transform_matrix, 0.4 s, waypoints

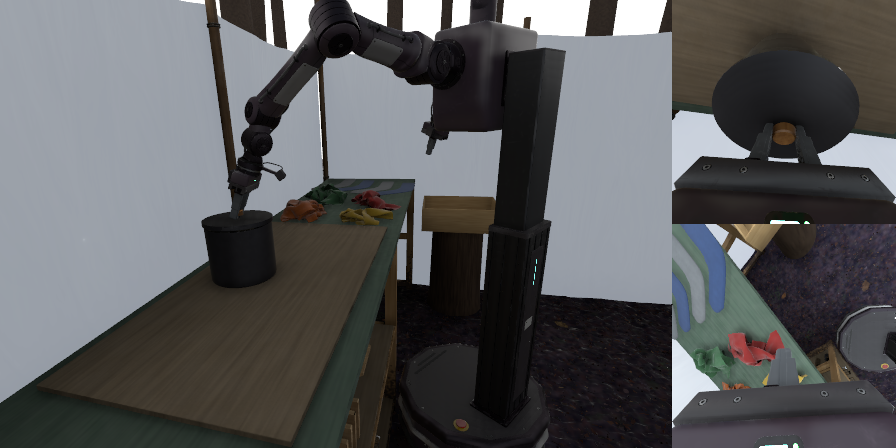R 438 -295 1065, 31 0 -95, -95 -1 -31, 0. L 384 658 1000, 24 29 -93, -68 73 5, 31. Base. Camera -555 1063 1266, 74 -60 -30, -64 -77 -4
right matrix: 0.007 -0.951 0.308 0.438 -1.000 -0.007 0.002 -0.295 0.000 -0.308 -0.951 1.065; gripper: 0.000
left matrix: -0.696 -0.677 0.239 0.384 -0.615 0.734 0.287 0.658 -0.370 0.053 -0.927 1.000; gripper: 0.031
base: 0.000 0.000 0.000

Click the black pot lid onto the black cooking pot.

right matrix: 0.007 -0.951 0.309 0.438 -1.000 -0.006 0.003 -0.296 -0.001 -0.309 -0.951 1.065
left matrix: -0.682 -0.682 0.262 0.380 -0.629 0.731 0.265 0.661 -0.373 0.016 -0.928 0.998; gripper: 0.015
